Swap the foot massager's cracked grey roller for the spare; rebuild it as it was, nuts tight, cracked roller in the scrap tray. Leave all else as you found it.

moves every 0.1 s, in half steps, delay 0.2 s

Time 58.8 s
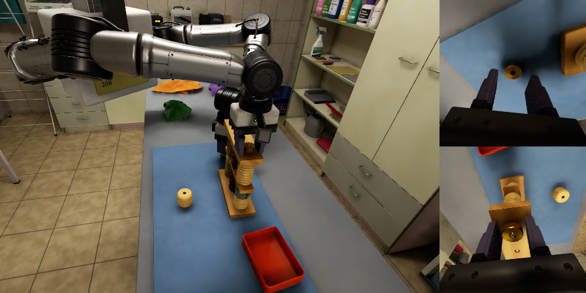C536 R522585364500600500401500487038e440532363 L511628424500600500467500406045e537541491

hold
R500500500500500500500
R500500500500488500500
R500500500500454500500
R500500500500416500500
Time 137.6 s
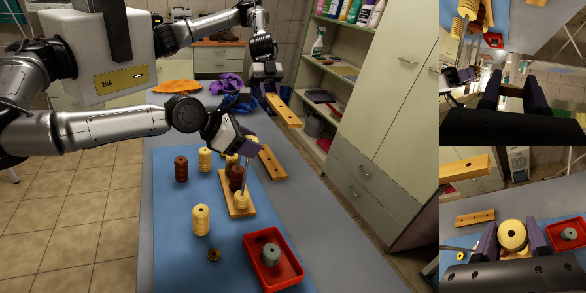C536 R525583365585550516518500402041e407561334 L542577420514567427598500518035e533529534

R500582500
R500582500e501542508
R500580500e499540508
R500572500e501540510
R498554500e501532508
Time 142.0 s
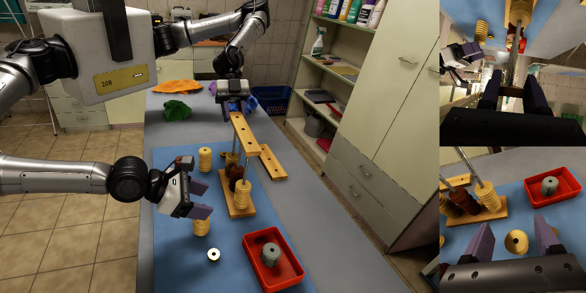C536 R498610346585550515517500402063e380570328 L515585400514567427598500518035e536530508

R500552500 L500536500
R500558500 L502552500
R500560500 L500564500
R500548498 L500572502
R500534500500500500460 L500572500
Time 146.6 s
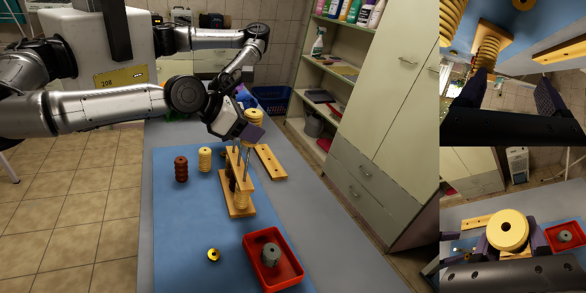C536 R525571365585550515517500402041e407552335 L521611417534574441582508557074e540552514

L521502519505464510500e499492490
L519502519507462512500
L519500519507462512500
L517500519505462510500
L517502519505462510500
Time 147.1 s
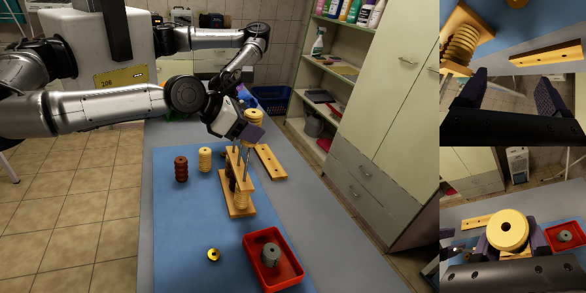C536 R525572365585550515517500402041e407552334 L526611421543580459557511582074e540550511

L517504517505464510500
L519502515505464510500
L519502515505462510500
L517502515503462510500
L517504513503462510500
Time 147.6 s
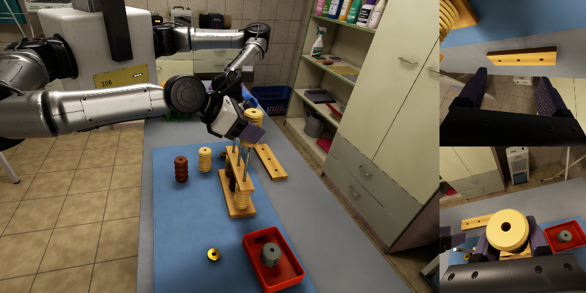C536 R525571365585550515517500402041e407552334 L531612426547585478526511596074e540551509

L517504513503462512500
L517504511501462510500
L515506511501462510500
L515508509501464510500e499498490
L515506507499464510500e499500492
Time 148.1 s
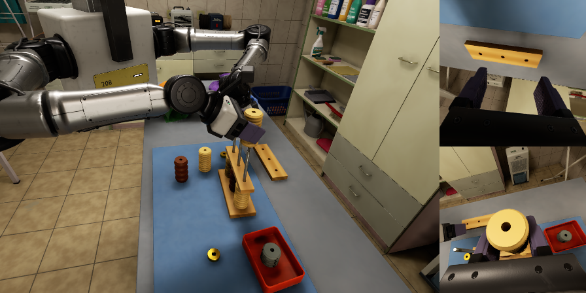C536 R525571365585550515517500402041e407552334 L535613429543590495490510599074e540552507

L516504505497462508500
L514506505497462508500
L514510503497462510500
L514508501497462510500
L514508499497462508500
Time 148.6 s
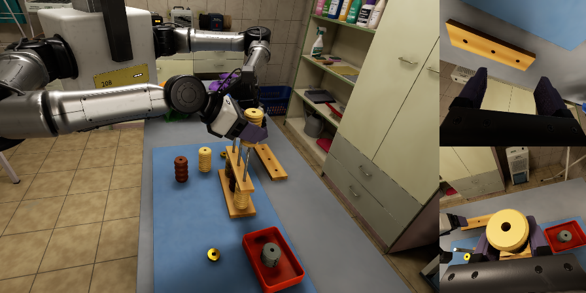C536 R525571365585550515517500402041e407552335 L539615431535593507457509590074e540553506

L514510499495462508500
L514510497494464506500
L514510497494464506500
L512510495492462507500
L512512493492462507500
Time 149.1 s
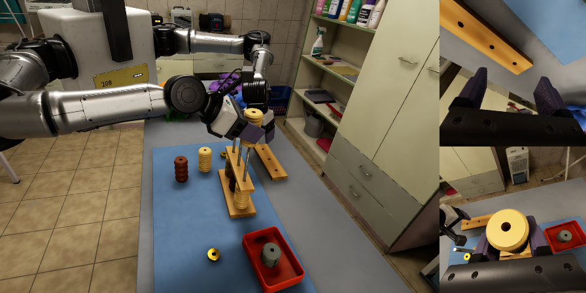C536 R525571365585550515517500402041e407552334 L543617430524596513429508570074e540557504

L514512493492462507500e500508496
L513514491492462507500e499506492
L513512489490464507500
L513514487490464505500
L513514487490462505500
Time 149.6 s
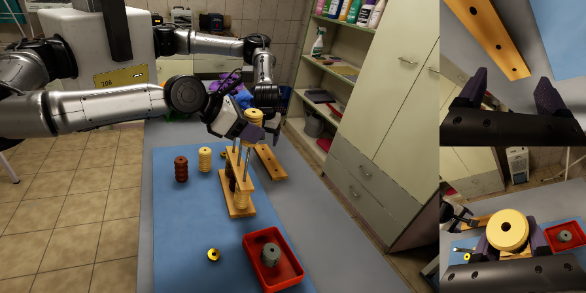C536 R525571365585550515517500402041e407552335 L546620428513598513409507541074e540559503

L511514487490462505500
L513512487490462505500
L513514487490464505500
L513516487490464505500
L513518487490464505500
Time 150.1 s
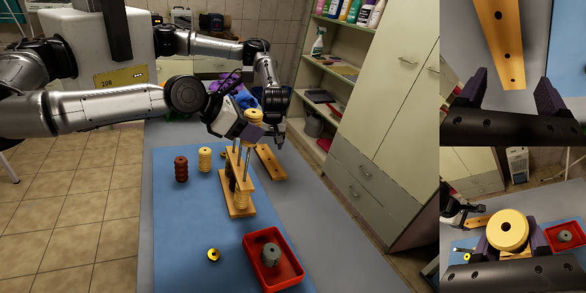C536 R525571365585550515517500402041e407552334 L549623425506599508401505511074e540563502

L513520489490466503500
L509522491492474503500
L506520494494482502500
L502514496
hold
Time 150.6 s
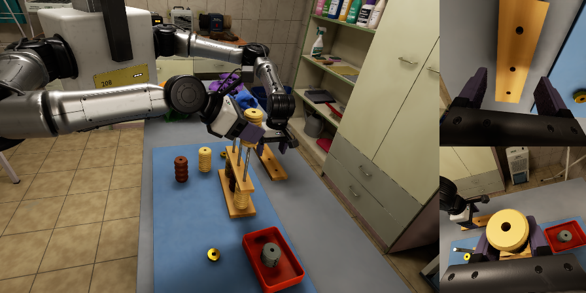C536 R525571365585550515517500402041e407552334 L552629422500600501402500479074e539568501

hold
R502504500
R502508500
R500512500
R500512500
R500512498
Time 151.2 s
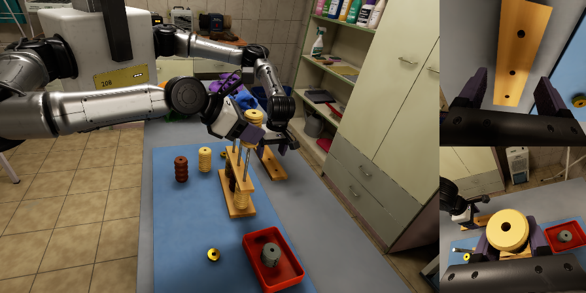C536 R525572365585550515517500402041e408553335 L552630422500600500403500477074e539569501

R500510500
hold
hold
hold
R500512500
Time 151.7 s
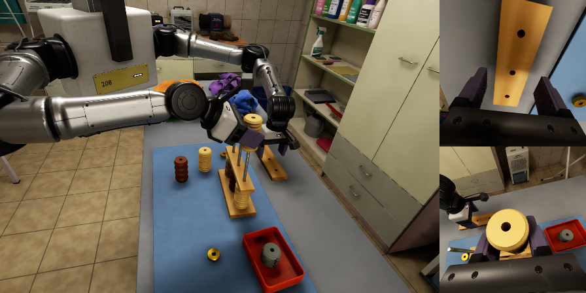C536 R525575365585550515517500402041e408554334 L552630422500600500403500477074e539569501

R500528500
R500548500
R500562500
R500572500e498536500
R500574500 Le500494500
R500568500
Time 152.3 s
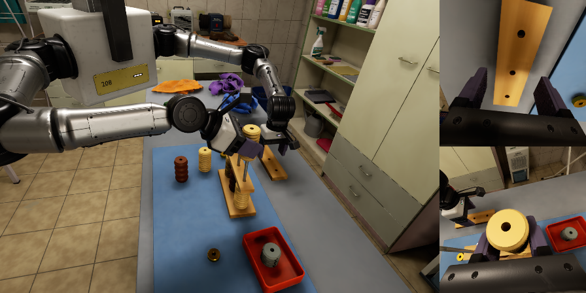C536 R525582365585550515517500402041e408559334 L552630422500600500403500477074e539569501

R500560500
R500546500
R498528500
R500514500
R500504500
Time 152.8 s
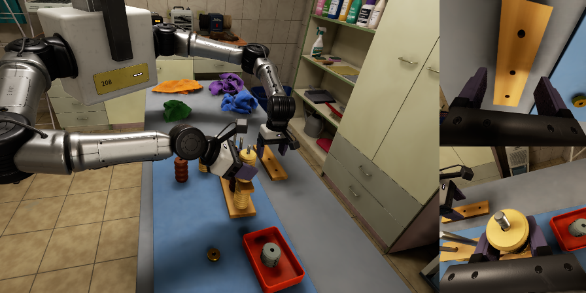C536 R525599365585550515517500402041e408569335 L552630422500600500403500477074e539568501

hold
hold
R500502500500500500510
hold
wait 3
R500500500
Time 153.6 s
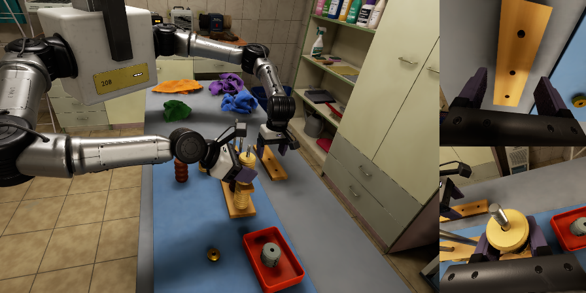C536 R525602365586550515517500402041e408570335 L552630422500600500403500477074e539568501

R494498498
R482494495
R463490493
R441484488
R423486495500496500511e434484475
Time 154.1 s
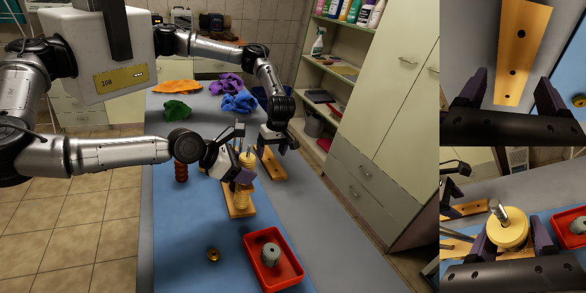C536 R524602365585550515517500402051e406570335 L552630422500600500403500477074e539568501

R417494516500490500500
R419506542500484500500 L500500500
R420518566500478500500
R419524578500474502500e453508491
R418526582500472502500e462506495
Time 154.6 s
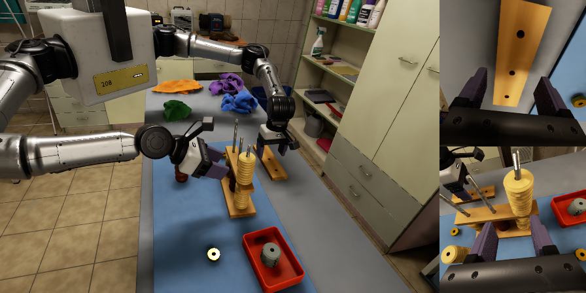C536 R505599368585550520523500403051e390569330 L552630421500600500403500477074e539568501

R419526580500474500500e462508495
R421528580502474500500e468514498
R434528567502478500500e476514500
R459530543500486500500
R481524519
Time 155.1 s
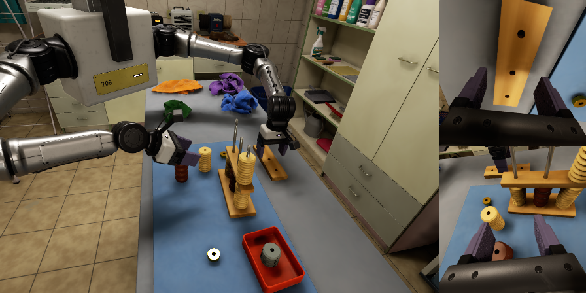C536 R484606388578550538544500410062e379572328 L552630422500600500403500477074e539568501

R494512506
R500504502500498500500
R500500500
hold
R500500500
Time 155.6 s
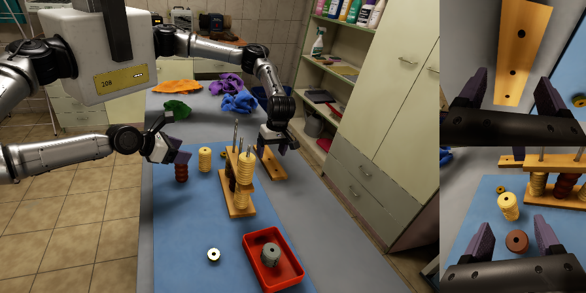C536 R479611394575550543550500413062e377575329 L552630422500600500403500477074e539568501

R500508500
R500518500
R500532500
R500546500
R500558500
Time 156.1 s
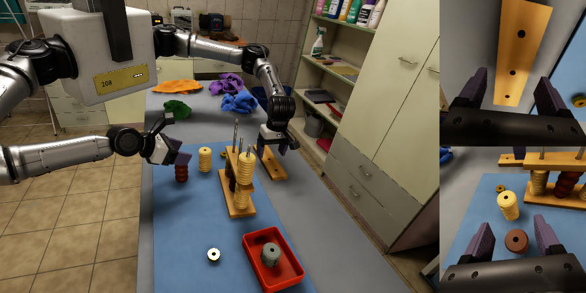C536 R479612394575550543550500414062e377576329 L552630422500600500403500477074e539568501

R500560500e501532508
R500552500
R500540500
R500526500
R500512500
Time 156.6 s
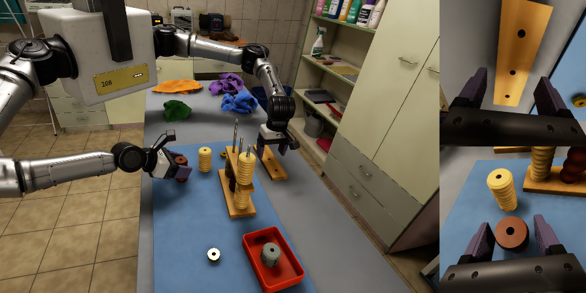C536 R479626394575550543550500414062e377584331 L552630422500600500403500477074e539568501

hold
hold
R500498500500500500460
R500498500500500500460
R500500500500500500460
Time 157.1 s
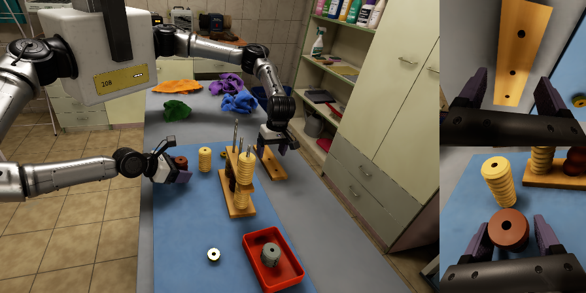C536 R479629394575550543550500414062e377586332 L552630422500600500403500477074e539568501

hold
R500500500500500500460
R500500500500500500460
R500500500500500500490
R500500500500500500490
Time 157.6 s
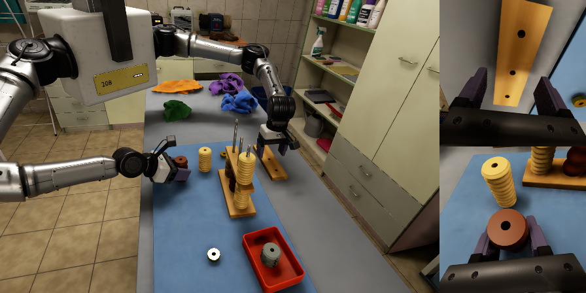C536 R479629394575550544550500414042e377586332 L552630422500600500403500477074e539568501

R500500500500500500490
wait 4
R500488500
R502472500
R514446495500504500500
R528426492500508500500e519460491
R543412489500510500500e533452492
R555410484500512500500
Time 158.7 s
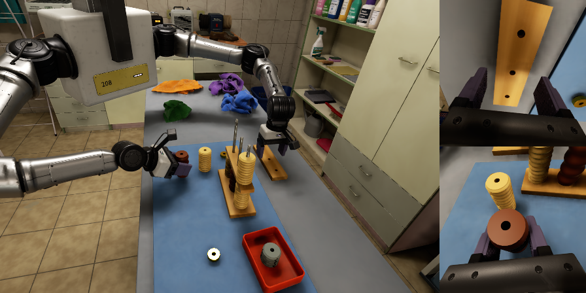C536 R481621393576550542549500413041e378584331 L552630422500600500403500477074e539568501

R559410482500514500500
R559410482500516500500
R559410484500516500500e546458503
R559410484500516500500e548450505
R559410484500516500500e551450508
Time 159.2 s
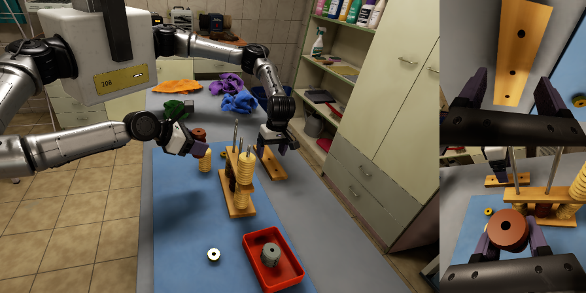C536 R495598389580550533538500407041e388573330 L552630422500600500403500477074e539568501

R561414482500516500500e549450511
R569420479500516498500
R577432477500516498500
R573458479500514500500
R561486484500510500500
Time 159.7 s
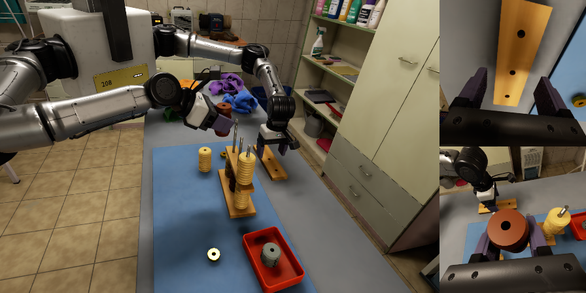C536 R511576384584550521524500403041e401560332 L552630422500600500403500477074e539568501

R537512489
R518526495
R504520498500502500500e500506500
hold
hold
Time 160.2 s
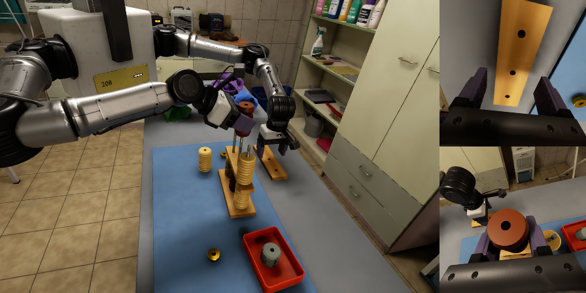C536 R522576381585550516519500402041e411559336 L552630422500600500403500477074e539568501

hold
R500506500
R500510500
R500514500
R500512500
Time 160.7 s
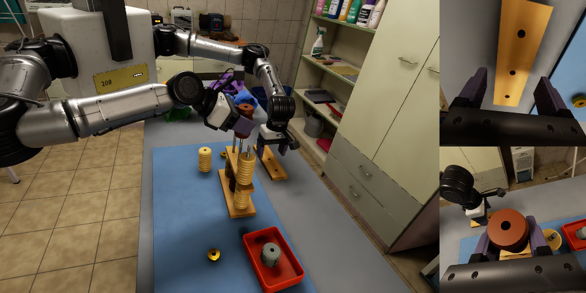C536 R522577381585550516518500402041e411559336 L552630422500600500403500477074e539568501

R500510500
R500508500
hold
hold
R500500500
